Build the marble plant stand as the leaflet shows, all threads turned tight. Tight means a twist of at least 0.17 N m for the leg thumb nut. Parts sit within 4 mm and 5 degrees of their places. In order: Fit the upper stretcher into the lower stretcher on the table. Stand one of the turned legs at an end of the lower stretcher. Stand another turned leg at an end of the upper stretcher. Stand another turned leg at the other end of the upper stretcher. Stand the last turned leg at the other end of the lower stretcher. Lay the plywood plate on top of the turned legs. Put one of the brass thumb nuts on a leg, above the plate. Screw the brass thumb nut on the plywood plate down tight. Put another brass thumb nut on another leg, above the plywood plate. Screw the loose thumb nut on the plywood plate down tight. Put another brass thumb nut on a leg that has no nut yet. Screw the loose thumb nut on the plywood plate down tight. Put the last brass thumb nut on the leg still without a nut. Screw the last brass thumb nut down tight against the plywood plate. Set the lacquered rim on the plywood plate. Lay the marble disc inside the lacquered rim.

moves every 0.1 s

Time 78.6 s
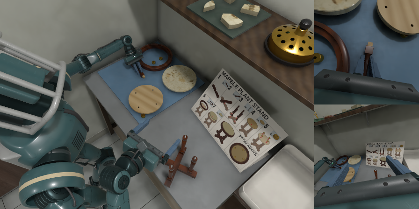C556 R509658332557528577581499441110e480697238 L475765487534582454420500440014e401716461

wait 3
L500493500
L501485499
L507476492500501499500
L515472483501503499500
L526472469502505498500
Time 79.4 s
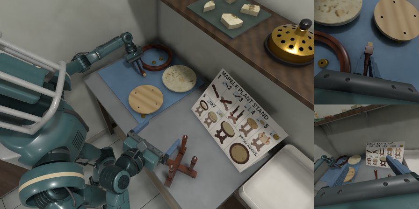C556 R509658332557528577581499441110e480697238 L478757484534582454419501441014e401716462

L533476458502507498500
L534480449503509497500
L533481445505511495500
L528484442507514493500
L525485441509516491500
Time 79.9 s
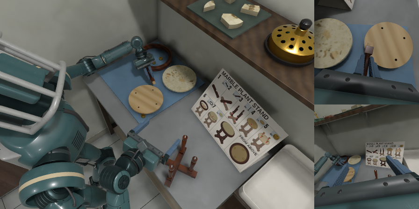C556 R509658332557528577581499441110e480697238 L494746458532584456410511457014e409719458

L519487439511519488500
L515489437514523485500e506508491
L511492433517527482500e504508492
L507493433520530479500
L503495435522532477500
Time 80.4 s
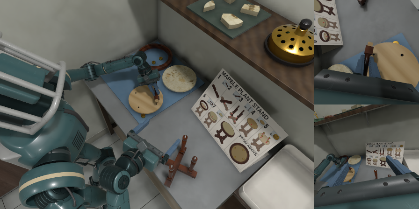C556 R509658332557528577581499441110e480697238 L502741424539585464410543506014e412724453

L501497438522533476500
L499499437524534475500
L498499434526535473500
L497500434526535473500
L497501435526534474500
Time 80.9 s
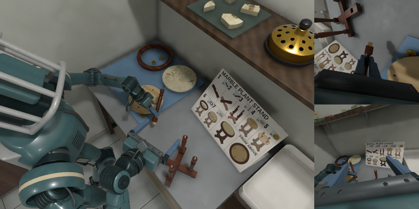C556 R509658332557528577581499441110e480697238 L501740391557577471461557573014e414729447

L498502436526533474500
L499502435526532474500
L502503435526531475500
L506504438525528477500e528500477
L511508448521522482500e527498478
